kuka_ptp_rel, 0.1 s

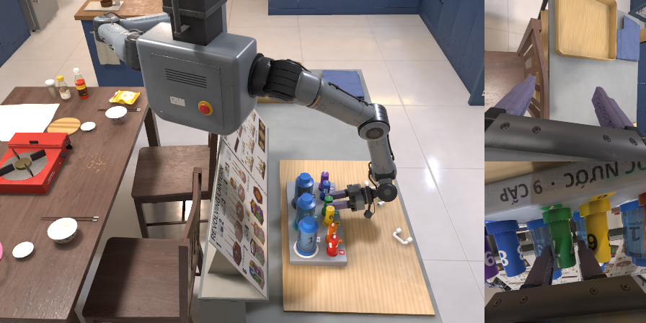R joints 46 52 -128 51 -58 87 -44, 158 -407 105, -36 90 -26, -93 -37 1, 41. L joints 76 63 -86 96 -48 -12 -46, 609 327 329, 52 -22 -83, 19 -91 36, 94. Torso joints 606. Base. Camera -1018 -620 1304, 68 33 -65, 42 -91 -2

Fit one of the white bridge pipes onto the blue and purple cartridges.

R: PTP_REL {A1 2.43, A2 1.65, A3 -1.50, A4 1.87, A5 -0.25, A6 -0.10, A7 -1.05}
L: PTP_REL {A1 0.00, A2 0.12, A3 -0.01, A4 0.06, A5 -0.03, A6 0.03, A7 -0.05}
